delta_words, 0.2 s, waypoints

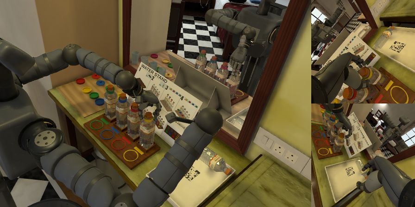R 178 654 626, 0 100 0, 18 0 98, 24, tips 15 20 124, 15 74 126, 6 44 74, -10 40 66, -22 39 60. L 26 757 876, -1 100 0, -91 0 -41, 47, tips 14 -15 124, 24 -78 126, 6 -78 125, -10 -41 63, -22 -40 57. Base. Camera 966, 5 62 79, 100 -7 0

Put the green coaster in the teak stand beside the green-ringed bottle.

R right 0t500500500i500500499m500500500r500500500l500500500 L left 15 up 21 away 14 tipaway 0 open 1t501501500i500498500m500498500r500500501l500500501 B500500500
